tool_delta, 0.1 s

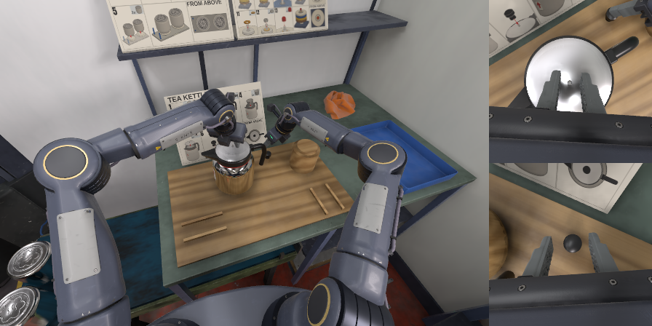R 105 617 676, -32 90 30, 68 0 73, 45. L -41 496 542, 12 91 41, 96 1 -30, 25. Base. Head -10 48. Camera 719, 0 74 67, 100 0 0

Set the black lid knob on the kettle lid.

R496501507499496502500 L504499490 B500500500 E500500
